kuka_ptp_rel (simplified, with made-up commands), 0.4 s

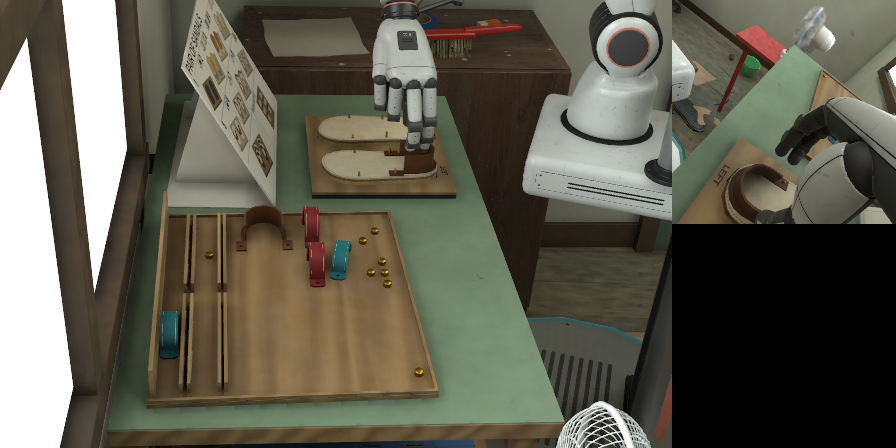R joints -9 8 126 19 76 -149, 393 174 101, -2 -1 -100, -39 92 0, 73, tips 21 19 177, 34 114 178, 9 114 178, -14 58 93, -30 56 84. Torso joints 533. Base. Camera 86 1765 923, 23 -81 -54, -96 -29 4

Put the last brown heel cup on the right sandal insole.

PTP_REL {A1 0.01, A2 -0.63, A3 -0.34, A4 -0.62, A5 0.93, A6 0.34}
GRIP(73.9)
SET_ring({ring_x 0.0, ring_y -1.0, ring_z -0.1})
